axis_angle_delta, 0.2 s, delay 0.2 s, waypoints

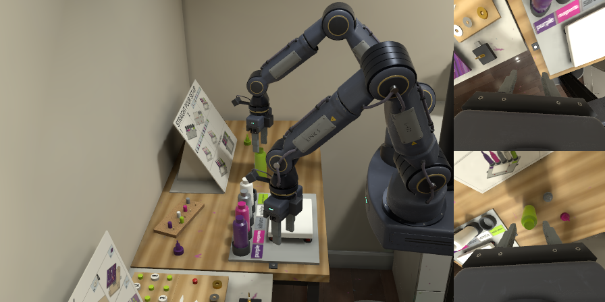R 534 -172 132, 0 0 -100, -23 -97 0, 56. L 382 310 143, 0 0 -100, -39 -92 0, 52. Base. Camera 226 1345 951, 24 -85 -48, -97 -24 -6

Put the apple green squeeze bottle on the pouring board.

right position: 0.0 0.0 -3.0
left position: 0.0 0.0 0.1; rotation: -0.80 0.60 -0.09 0.6
base: 0.1 0.0 0.0
